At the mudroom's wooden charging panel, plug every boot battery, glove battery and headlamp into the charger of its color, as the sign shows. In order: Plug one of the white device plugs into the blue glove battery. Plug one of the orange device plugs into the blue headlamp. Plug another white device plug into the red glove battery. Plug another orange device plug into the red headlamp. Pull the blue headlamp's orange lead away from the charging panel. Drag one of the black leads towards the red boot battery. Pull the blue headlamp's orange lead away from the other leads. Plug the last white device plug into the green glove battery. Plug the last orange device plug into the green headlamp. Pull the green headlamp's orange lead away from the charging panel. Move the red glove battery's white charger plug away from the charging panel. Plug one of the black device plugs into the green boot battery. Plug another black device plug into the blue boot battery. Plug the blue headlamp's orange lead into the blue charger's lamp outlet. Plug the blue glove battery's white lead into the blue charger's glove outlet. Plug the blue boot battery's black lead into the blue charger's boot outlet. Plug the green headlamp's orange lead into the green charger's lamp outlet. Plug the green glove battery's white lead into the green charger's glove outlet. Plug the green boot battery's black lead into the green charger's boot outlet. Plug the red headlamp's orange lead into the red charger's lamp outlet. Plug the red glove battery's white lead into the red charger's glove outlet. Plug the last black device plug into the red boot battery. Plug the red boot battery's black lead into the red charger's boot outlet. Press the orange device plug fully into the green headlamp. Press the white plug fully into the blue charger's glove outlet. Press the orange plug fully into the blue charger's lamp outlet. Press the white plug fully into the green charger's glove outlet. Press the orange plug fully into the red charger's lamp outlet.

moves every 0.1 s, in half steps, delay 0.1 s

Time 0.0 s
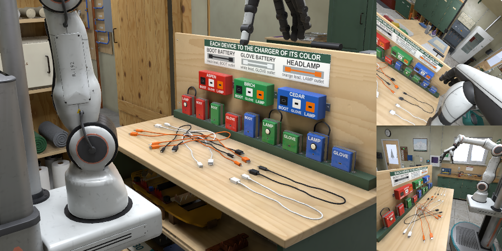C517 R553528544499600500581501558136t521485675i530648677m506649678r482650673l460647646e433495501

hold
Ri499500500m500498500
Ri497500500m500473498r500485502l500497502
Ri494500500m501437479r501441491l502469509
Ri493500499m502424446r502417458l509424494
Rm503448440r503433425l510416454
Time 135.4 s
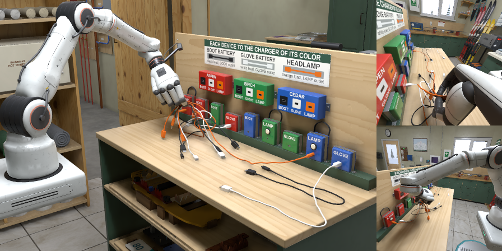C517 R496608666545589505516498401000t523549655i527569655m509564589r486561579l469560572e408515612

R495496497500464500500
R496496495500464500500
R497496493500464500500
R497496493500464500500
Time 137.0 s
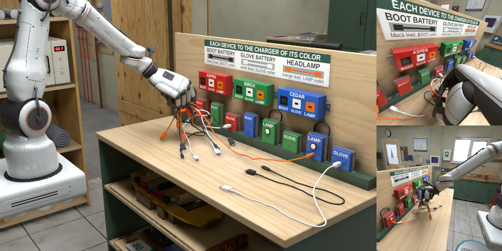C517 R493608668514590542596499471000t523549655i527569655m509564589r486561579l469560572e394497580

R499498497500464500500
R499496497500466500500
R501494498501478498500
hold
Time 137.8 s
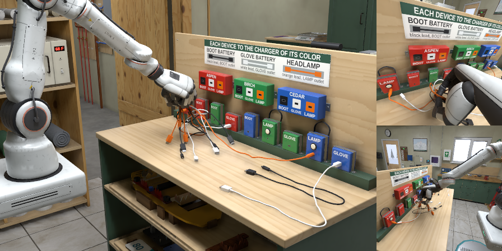C517 R493607668505590544600498494000t524549655i527569655m509564589r486561579l469560572e393496577

hold
R487494508500498500500
R477488520500496500500
R473486525500496500500
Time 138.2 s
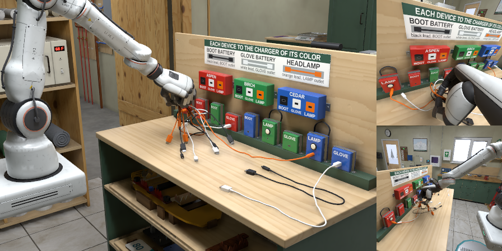C517 R490606670504590544600498495000t524549655i527569655m509564589r486561579l469560572e393496576

R473486525500494500500
R474486524502494501500
R474484524502494501500
R484490513
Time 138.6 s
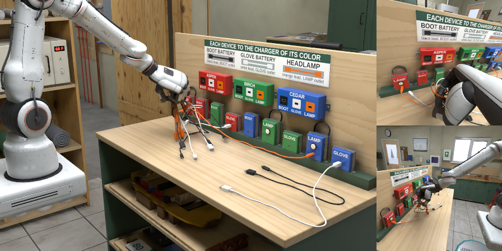C517 R485604676502589545600498498000t524549655i527569655m509564589r486561579l469560572e391496576

R493496503
hold
hold
hold
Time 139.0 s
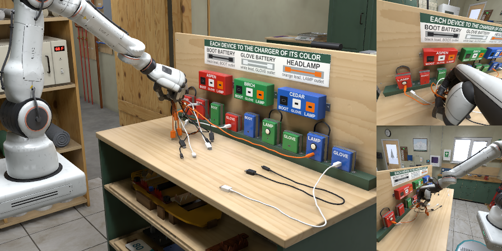C517 R484603676502589545600499499000t523549655i527569655m509564589r486561579l469560572e391496576

hold
hold
hold
hold
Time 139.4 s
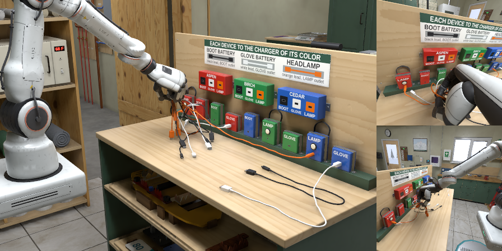C517 R484603676502589545600499499000t523549655i527569655m509564589r486561579l469560572e391496576

hold
hold
hold
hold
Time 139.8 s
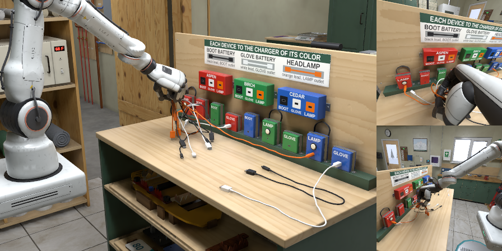C517 R484603676502589545600499499000t523549655i527569655m509564589r486561579l469560572e391496576

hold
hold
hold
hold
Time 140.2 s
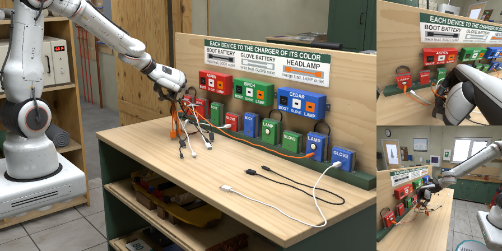C517 R484603676502589545600499499000t523549655i527569655m509564589r486561579l469560572e391496576

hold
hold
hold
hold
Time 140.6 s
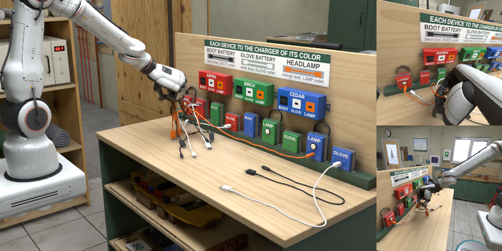C517 R484603676502589545600499499000t523549655i527569655m509564589r486561579l469560572e391496576

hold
R496498509500498500500
R494496523500496500500
R494496527500494500500
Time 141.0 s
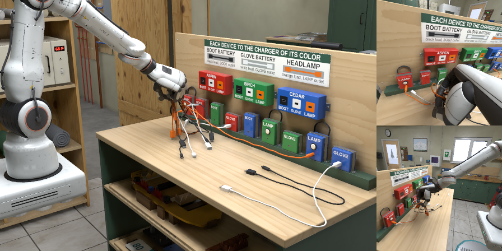C517 R484603679501589545600499500000t523549655i527569655m509564589r486561579l469560572e391496577

R493494524
R493494524500496500500
R492496526500494500500
R494496527501494498500
